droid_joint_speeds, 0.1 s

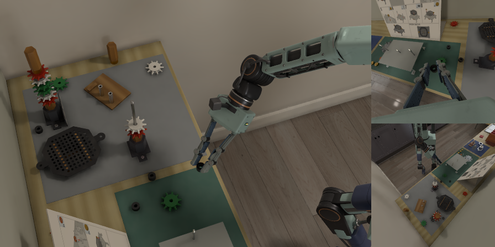R joints 0 25 -2 108 -117 -50 -115, 564 174 963, 25 67 -70, 93 -36 -1, 22. Torso joints 288. Base. Camera 360 806 2111, 21 -52 -83, -93 -37 0

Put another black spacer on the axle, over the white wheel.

[-0.17, -0.10, -0.17, -0.30, -0.10, 0.26, 0.85, 0.89, 0.000, 0.000, 0.000, 0.00]
